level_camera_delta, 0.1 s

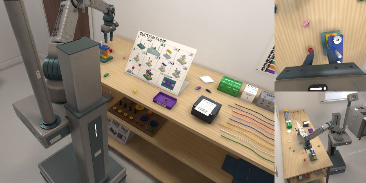R -174 618 1393, -1 100 -1, -62 -2 -78, 44. Base. Camera 751, 4 62 79, 100 -7 0

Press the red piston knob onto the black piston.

R506544547501485500500 B500500500
